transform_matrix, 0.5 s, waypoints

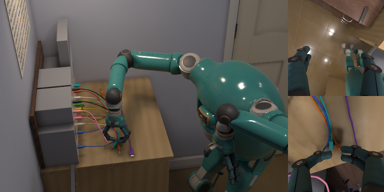R 499 -225 37, 6 14 -99, -73 68 5, 18, tips 0 -17 127, 12 18 129, -12 18 129. L 366 311 262, 0 0 -100, 0 -100 0, 126, tips 0 75 145, 12 -74 147, -12 -74 147. Base. Camera 1128 1046 1305, -43 -69 -58, -85 53 -1
right matrix: -0.679 -0.731 0.064 0.499 -0.720 0.680 0.139 -0.225 -0.146 0.048 -0.988 0.037; gripper: 0.018; thumb: 0.000 -0.017 0.127; index: 0.012 0.018 0.129; middle: -0.012 0.018 0.129
left matrix: 1.000 0.003 0.002 0.366 0.003 -1.000 -0.001 0.311 0.002 0.001 -1.000 0.262; gripper: 0.126; thumb: 0.000 0.075 0.145; index: 0.012 -0.074 0.147; middle: -0.012 -0.074 0.147
base: 0.000 0.000 0.000

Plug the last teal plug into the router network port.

right matrix: -0.273 -0.962 -0.010 0.502 -0.959 0.272 0.076 -0.200 -0.070 0.031 -0.997 0.013; gripper: 0.021; thumb: 0.000 -0.020 0.130; index: 0.012 0.019 0.131; middle: -0.012 0.019 0.131
left matrix: 1.000 0.002 0.002 0.366 0.002 -1.000 -0.001 0.311 0.002 0.002 -1.000 0.261
